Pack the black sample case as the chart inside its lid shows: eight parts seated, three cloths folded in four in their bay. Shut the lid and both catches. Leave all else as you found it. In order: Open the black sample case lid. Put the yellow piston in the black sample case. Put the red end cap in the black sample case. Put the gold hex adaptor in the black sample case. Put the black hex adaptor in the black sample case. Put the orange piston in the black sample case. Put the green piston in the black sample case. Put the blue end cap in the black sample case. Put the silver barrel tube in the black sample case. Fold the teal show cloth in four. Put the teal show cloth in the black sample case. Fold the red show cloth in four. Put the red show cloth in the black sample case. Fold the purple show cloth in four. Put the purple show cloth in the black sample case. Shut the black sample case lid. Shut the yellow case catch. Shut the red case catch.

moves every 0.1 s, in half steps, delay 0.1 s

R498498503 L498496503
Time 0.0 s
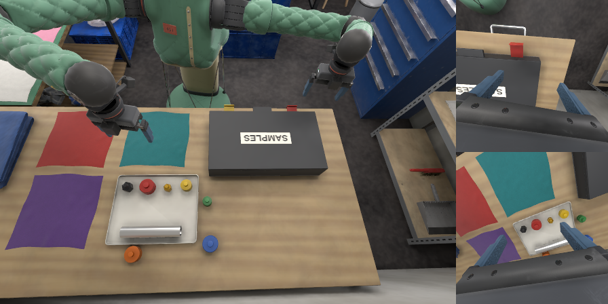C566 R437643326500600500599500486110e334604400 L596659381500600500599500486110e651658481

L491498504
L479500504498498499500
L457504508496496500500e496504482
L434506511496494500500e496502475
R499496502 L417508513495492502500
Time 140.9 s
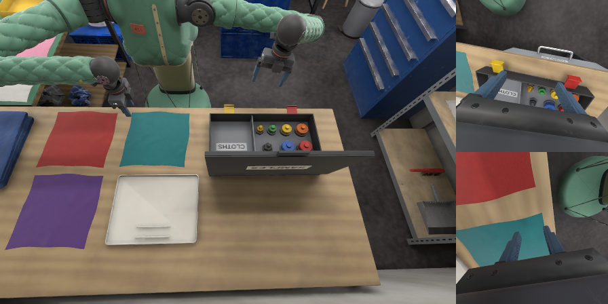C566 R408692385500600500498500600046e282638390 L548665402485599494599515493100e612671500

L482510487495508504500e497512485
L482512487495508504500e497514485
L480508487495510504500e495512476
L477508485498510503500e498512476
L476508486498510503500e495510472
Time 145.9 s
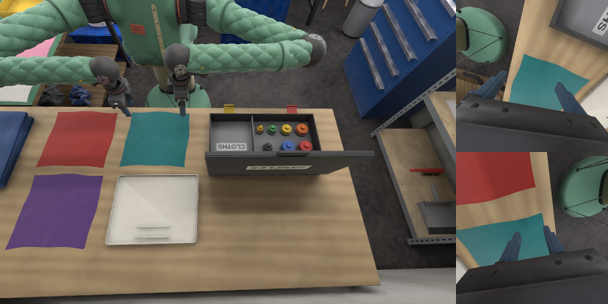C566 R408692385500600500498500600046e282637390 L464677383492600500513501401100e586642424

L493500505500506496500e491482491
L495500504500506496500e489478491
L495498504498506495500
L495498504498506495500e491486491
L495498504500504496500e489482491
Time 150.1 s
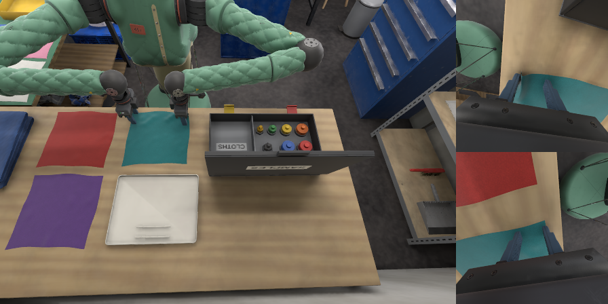C566 R408706385500600500498500600043e283645389 L463706385500600500502500400049e583643420

hold
hold
hold
R499502502500500500492 L499500502503500499492
hold
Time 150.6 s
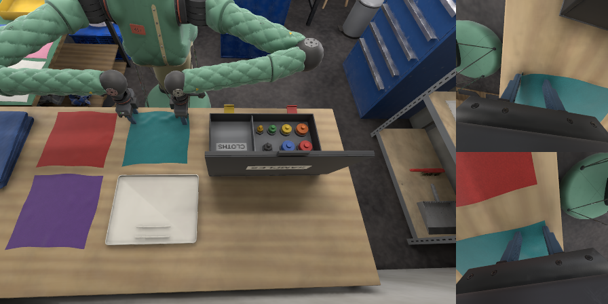C566 R408706385500600500498500600043e283645388 L463707385500600499502499400037e583643420

L499500502500500500492
L498500503500500500500e497498496
R498502503500500500492 L498500503502500501492
hold
R498502503500500500492 L499500502500500500492
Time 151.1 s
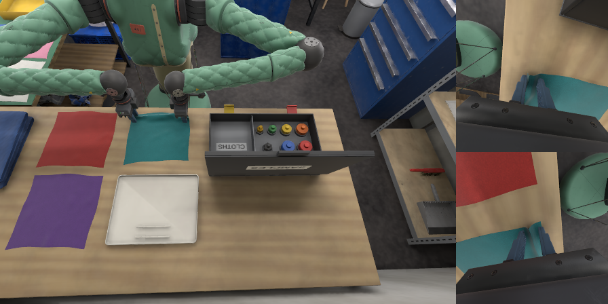C566 R408706385500600500498500600027e283645388 L463706385500600500502500400021e583642420

hold
R499502502500500500492 L499500502501500498494
hold
R497502501500500500495 L499500502500500500497
hold
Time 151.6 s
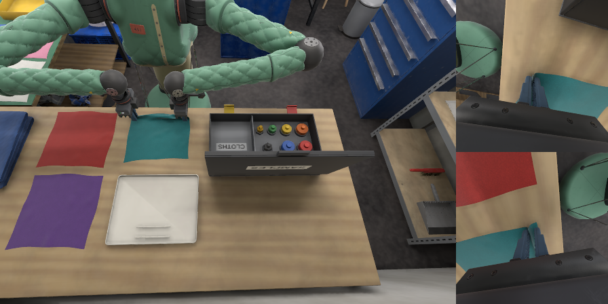C566 R408706385500600500498500600004e283645388 L463706385500600500502500400002e583642420

R499502502500500500497
hold
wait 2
R497494501 L497492501
R497484496 L499484497
R499466486503500499500 L500470488504500500500
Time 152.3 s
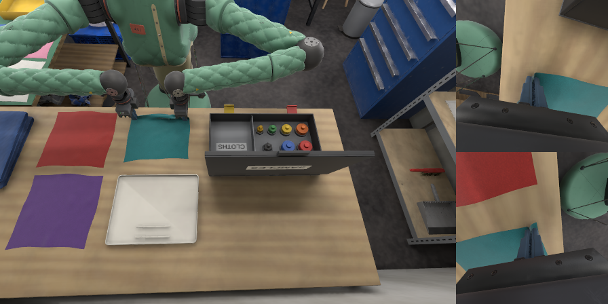C566 R408706384500600500498500600002e283645388 L463706385500600500502500400002e583642420

R500454475507500499500 L499458481507500499500
R501452466512500500500 L499454474512500500500
R501456462514500499500 L499460469516500500500
R501454457516500500500 L501466466521500500500
R500458454518500501500 L501472466521500500500e477490476
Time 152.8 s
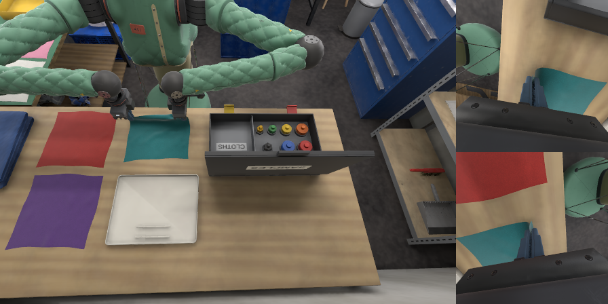C566 R408696377500600507498493600002e283641388 L463697379499600508502508400002e581639418

R500468454518500501500e520496488 L501480466519500499500
R500480454521500500500 L500486468519500499500
R500492454522500501500 L500496468519500499500
R502502455522500501500 L500502468518500501500
R501506457521500500500 L502504469518500501500
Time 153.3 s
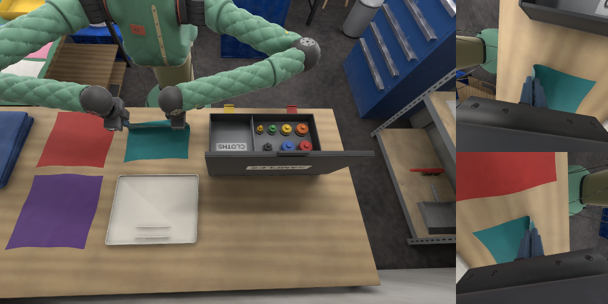C566 R409690365499597525498475597002e288641386 L464693370500597526502526403002e576638413

R501510457521500500500 L501504470519500499500
R499516456521500500500 L500508468519500499500
R500524454521500500500e534526480 L499514465519500499500
R500530454519500499500 L499518465519500499500
R500532459516500500500 L501520466518500501500
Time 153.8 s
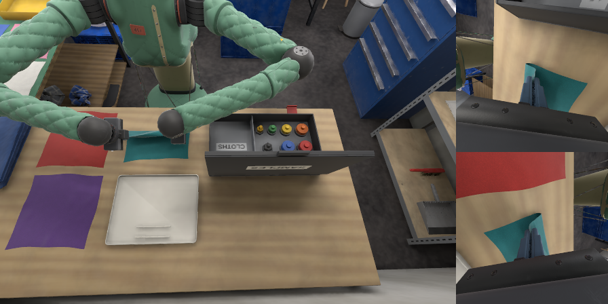C566 R409694353499590544498456590002e295647381 L464696361499591542502542409002e570641407

R498532467513500501500 L501522470516500500500
R501524473511500501500 L500516475512500500500e473514475
R500516484 L500510484507500499500
R499508490503500499500 L498504492504500500500
hold
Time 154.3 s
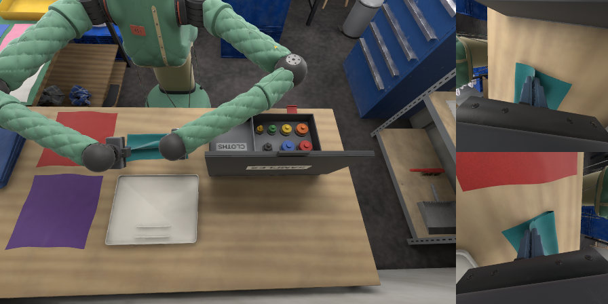C566 R410702344499584554498446584002e301653378 L465701353499584554502554416002e565644401

hold
L499498502
hold
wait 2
R499496502500500500528 L499496502500500500528
hold
